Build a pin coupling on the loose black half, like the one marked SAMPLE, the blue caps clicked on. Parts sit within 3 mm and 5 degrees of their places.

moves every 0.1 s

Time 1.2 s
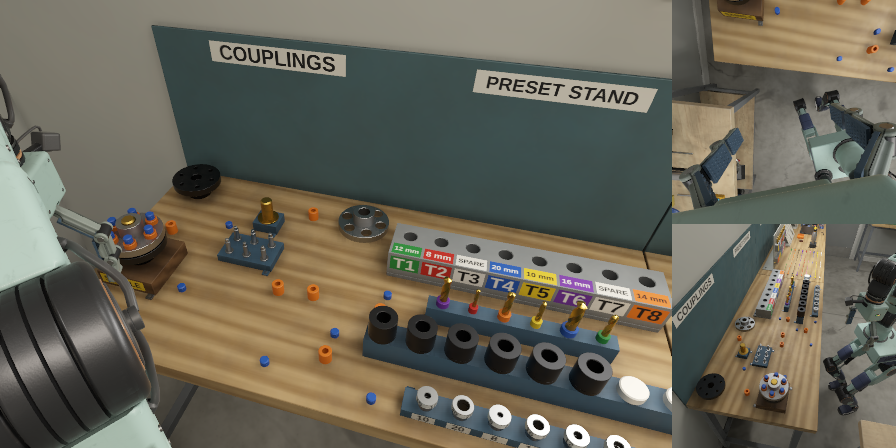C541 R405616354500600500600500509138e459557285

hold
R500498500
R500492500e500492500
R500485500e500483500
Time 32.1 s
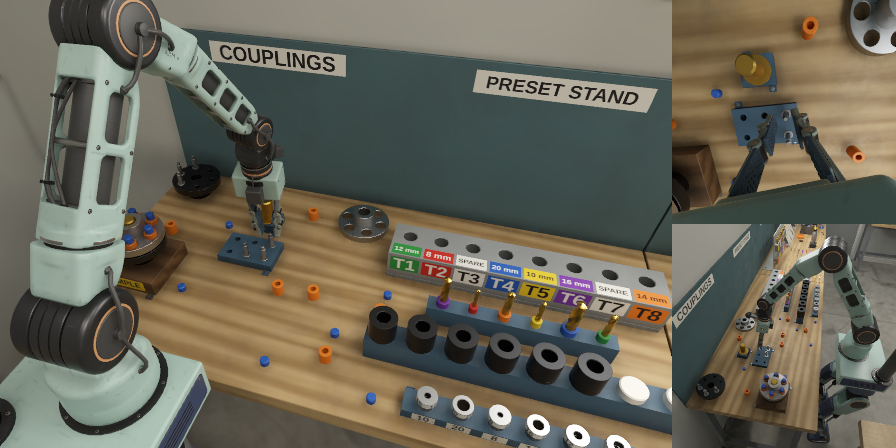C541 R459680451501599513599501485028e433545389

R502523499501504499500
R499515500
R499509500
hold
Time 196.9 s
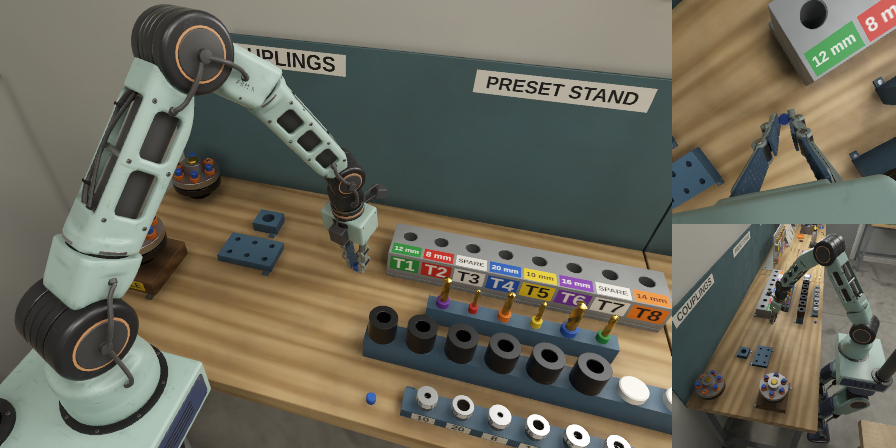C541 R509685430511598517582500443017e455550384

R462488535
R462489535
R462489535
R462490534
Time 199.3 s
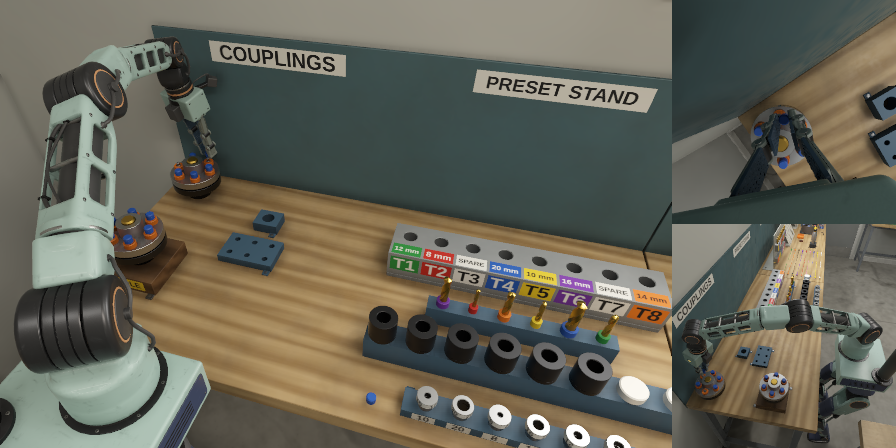C541 R410667518511598516582500443017e401582419

R492506508
R497504503
hold
hold
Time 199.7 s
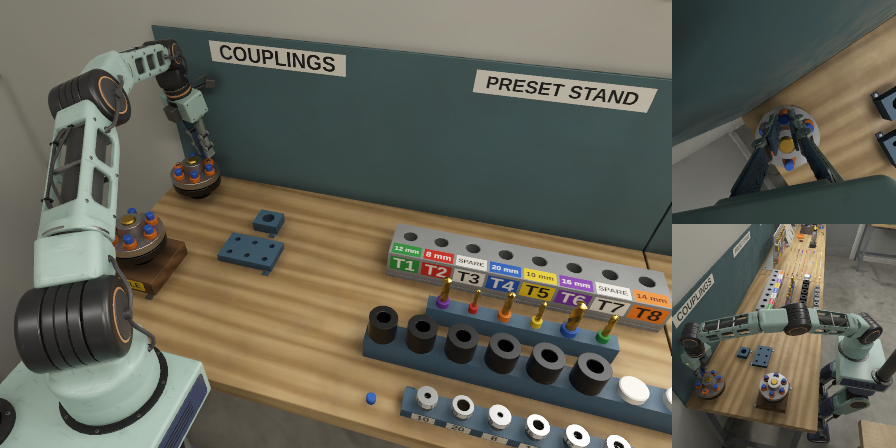C541 R409668520511598517582501443017e401585421

hold
R500501500
R501502500
R501503500
R501504500
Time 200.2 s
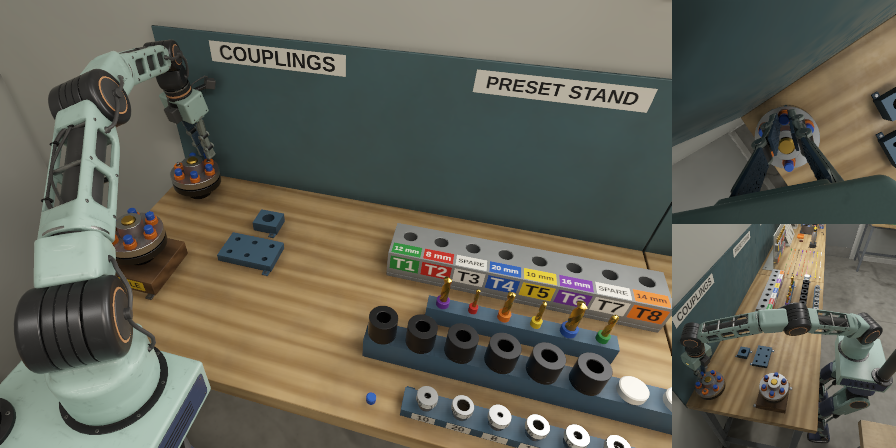C541 R409669520511598517582501443017e401585421

R500505500
R500505500
R500503500
hold
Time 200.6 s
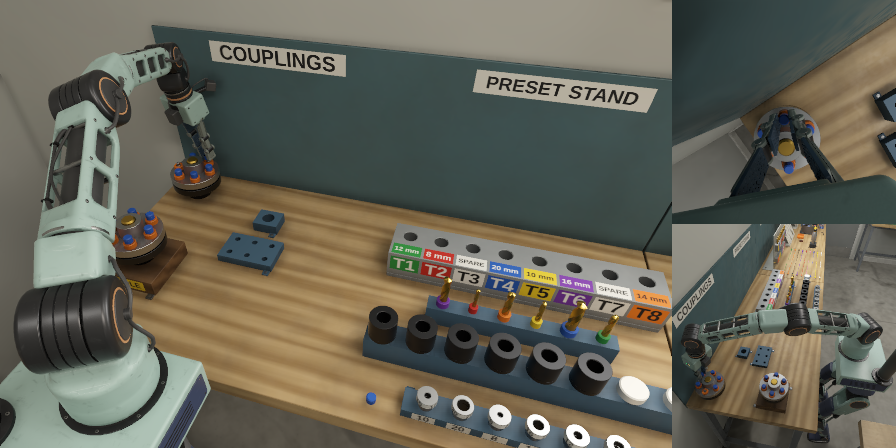C541 R409670519511598517582501443017e401586421

hold
R500500500
hold
R500501500
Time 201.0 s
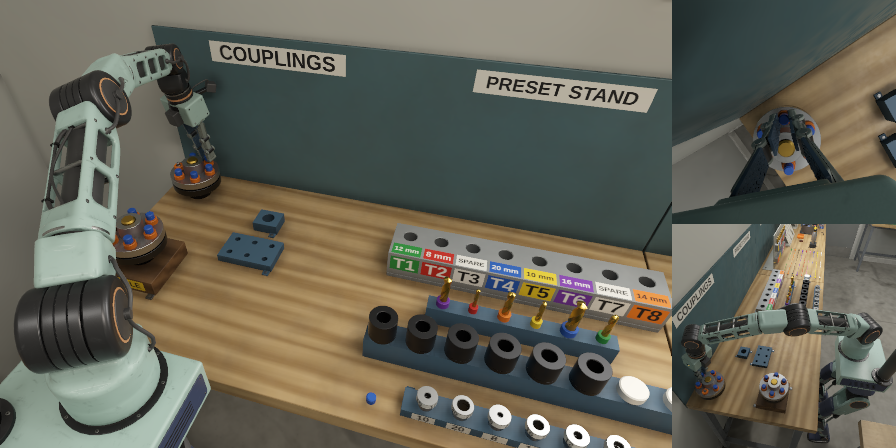C541 R409671520511598517582501443017e401586421

R500503500
R499505500
R499506500
R500508500
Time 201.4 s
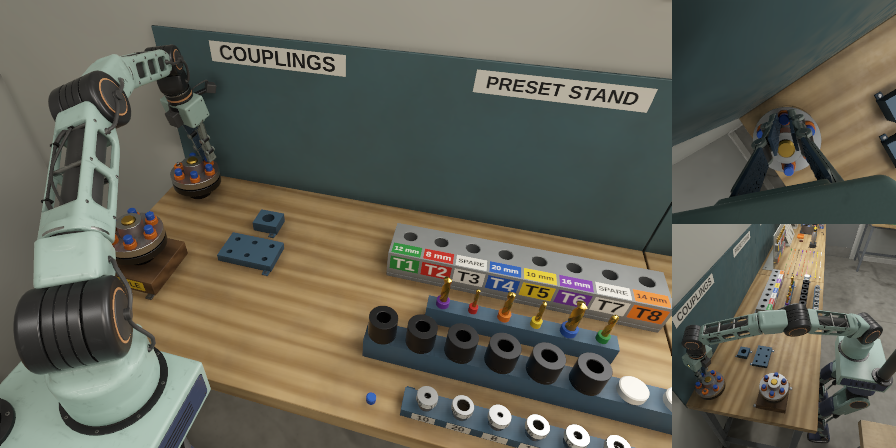C541 R409671519511598517582501443017e400586421

R500510500
R500512500
R500514500
R500516501
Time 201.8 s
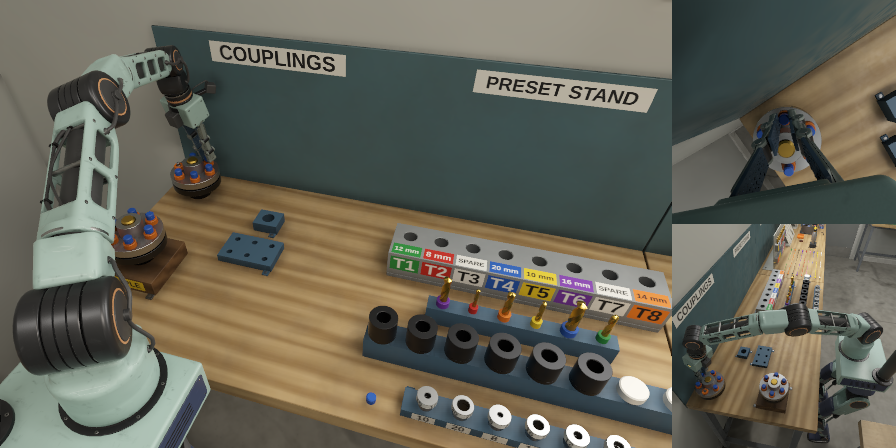C541 R409671519511598518582501443017e400586421

R500518501
R500520501
R500503502500500500500
R500503501498500500500
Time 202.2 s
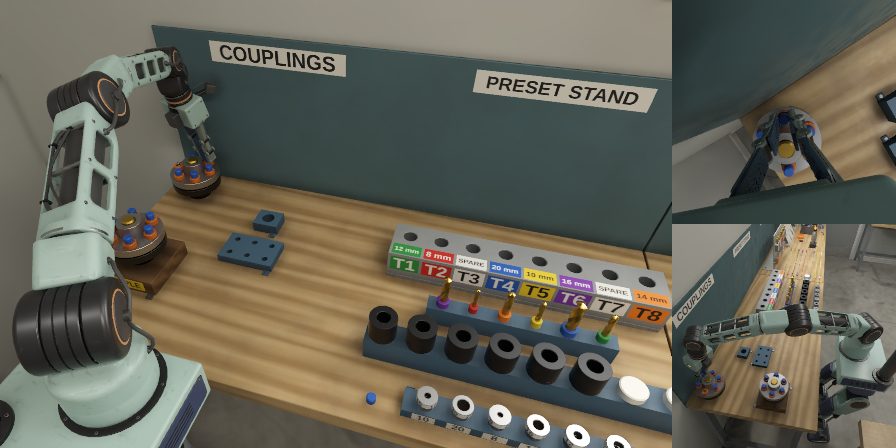C541 R409671519511598519582501443017e400586421

R500503501
hold
hold
hold
R500501501
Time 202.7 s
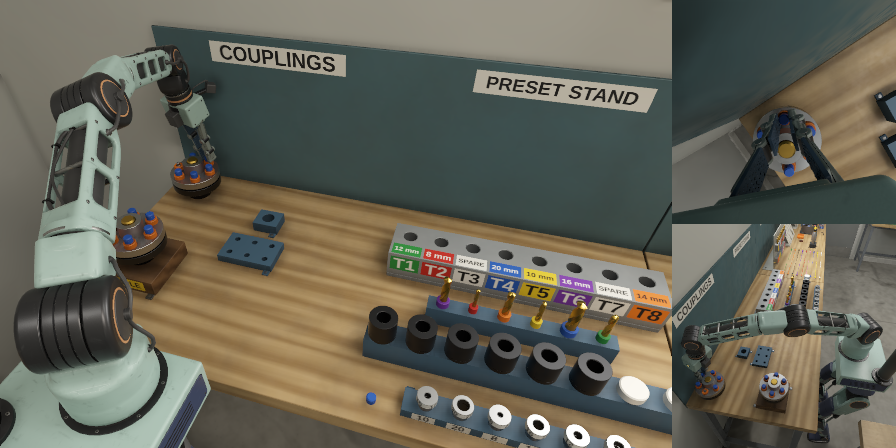C541 R409671520512598517582500443017e401587421

hold
hold
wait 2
R500500500
hold
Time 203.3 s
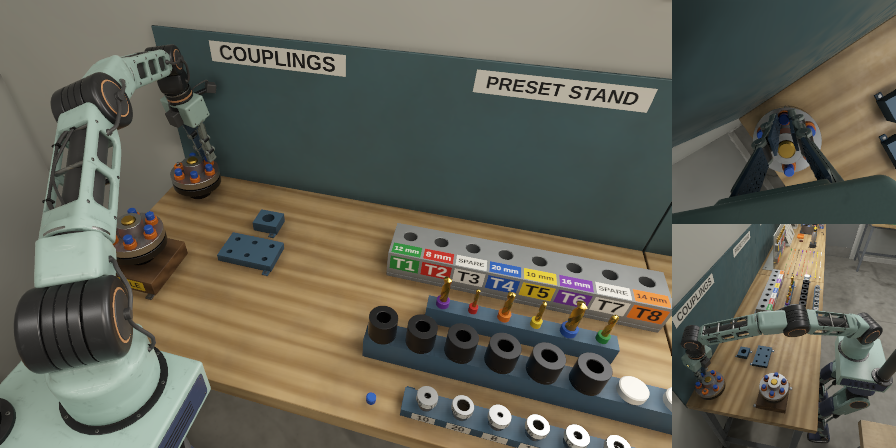C541 R409671520511598517582500443017e401587421

hold
hold
R500500500500500500510
R500500500500500500509
hold
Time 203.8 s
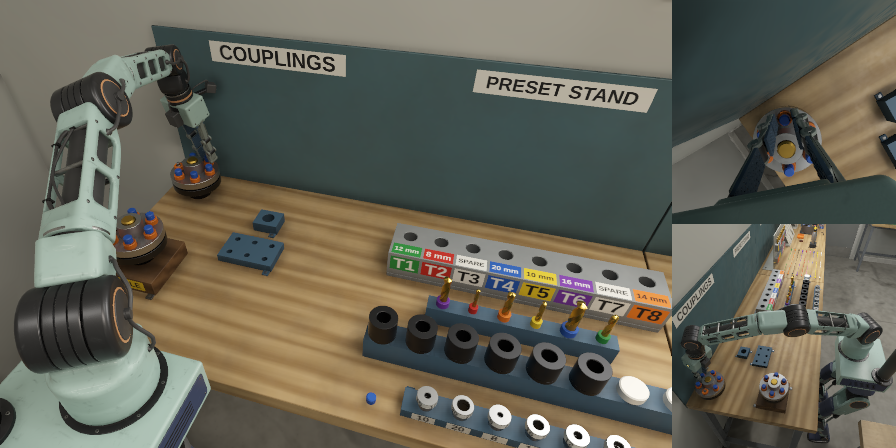C541 R409671520511598517582500443026e401587421

hold
R500497500
R500490500
R503483496
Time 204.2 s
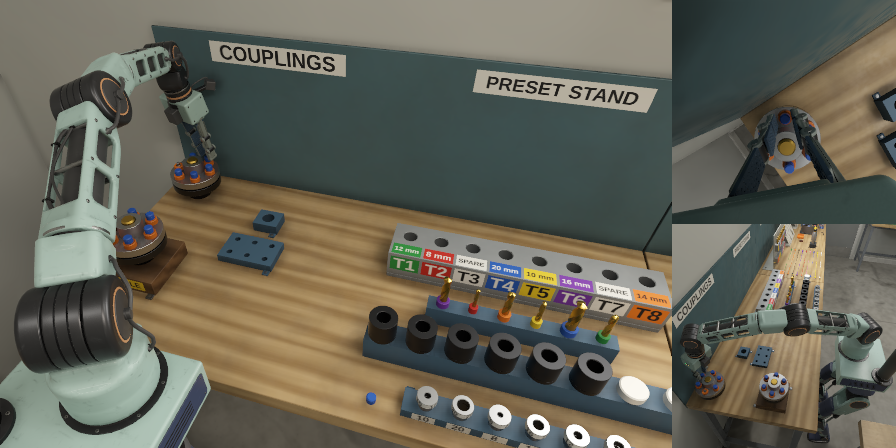C541 R409668520511598517582500443026e401586421

R510479485
R517481473500499500500
R523487462500498500500
R526494457500498500506
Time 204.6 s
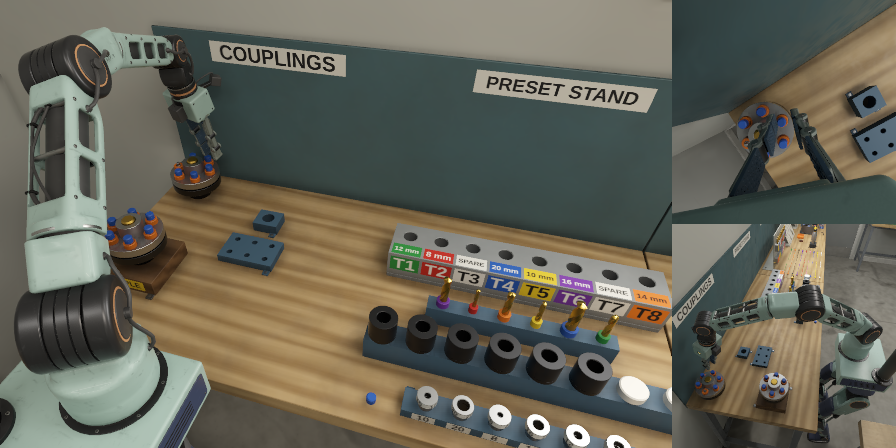C541 R417662507511598518584501445026e401569412

R528497455499498500500
R527500455499498500500
R528502455
R528502454499499500500
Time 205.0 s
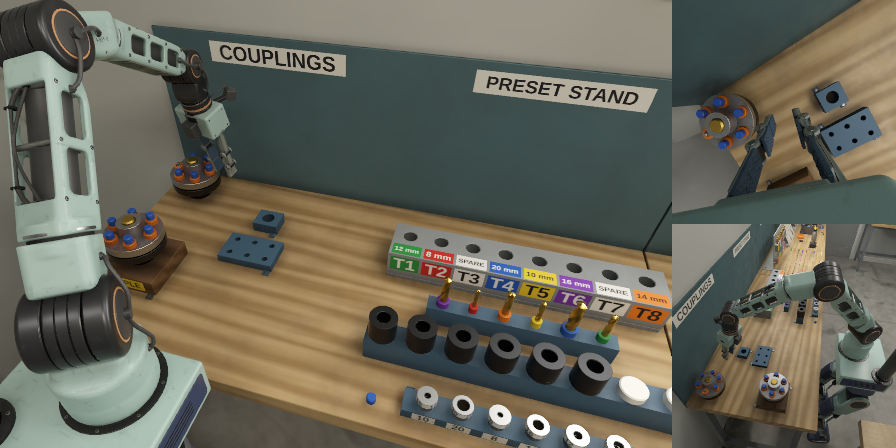C541 R430661487510598519585501447032e405553400

R528502455499498500500
R527503456499498499500
R528504455498498499500
R528504455498498500500
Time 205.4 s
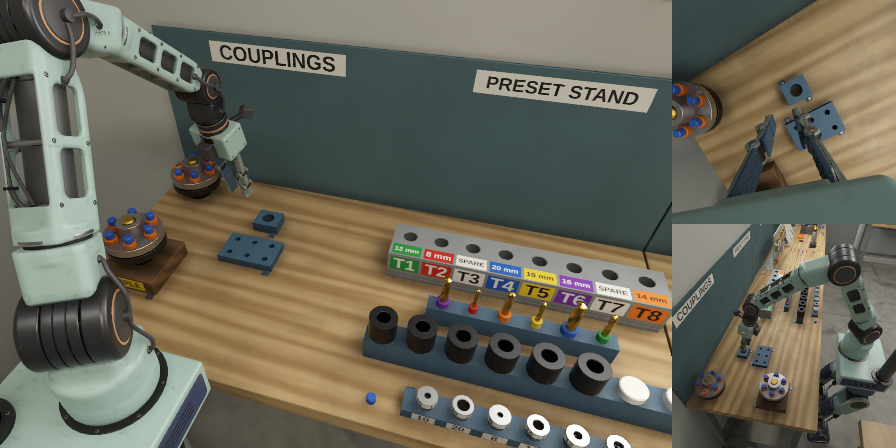C541 R442663467510598518587500450032e412543388

R528504456499498500500
R527504456
R527504456499499500500
R528505456499498500500
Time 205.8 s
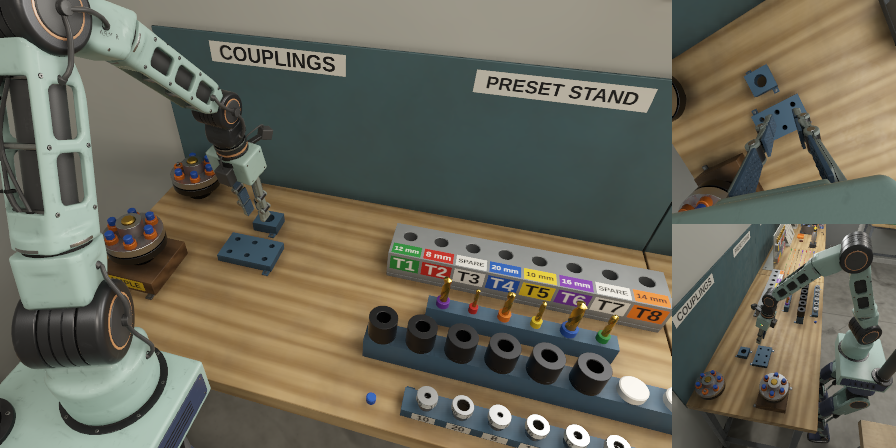C541 R455664448510598519588501453032e419537378

R528506456499498500500
R527506456499498500500
R527506456500498500500
R528506455
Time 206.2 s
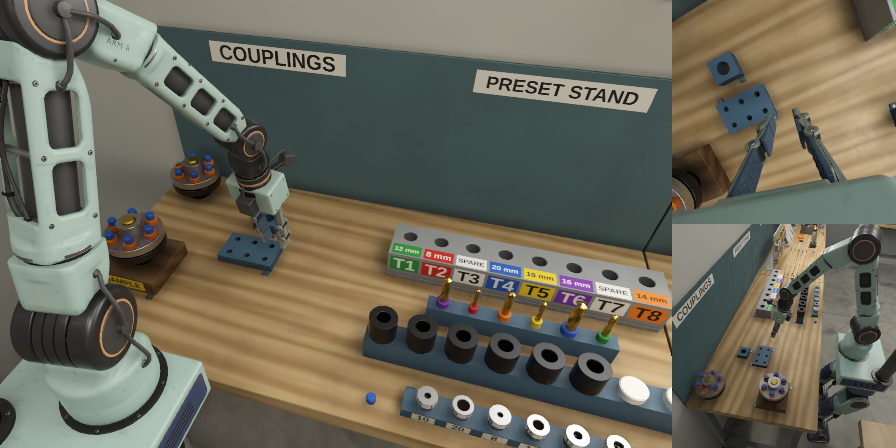C541 R467667429509598520590501456032e426533368

R527506456499498500500
R527507457
R528508457499498499500
R528508456499498499500
